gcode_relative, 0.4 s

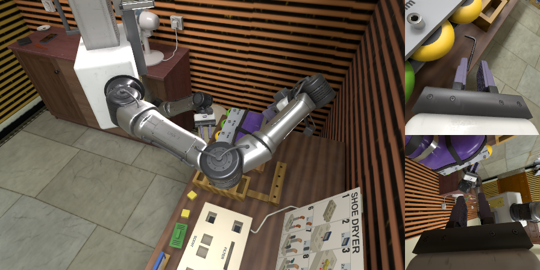R 498 -335 334, -39 51 -76, -79 -61 0, 24. L 326 -127 56, -11 -80 -58, -99 14 0, 22. Base. Camera 150 -894 878, 14 68 -72, 97 -23 -3

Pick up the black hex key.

T2 G91 G1 X3.3 Y-4.6 Z-21.5 A0.0 B0.0 C-0.5 S18.7
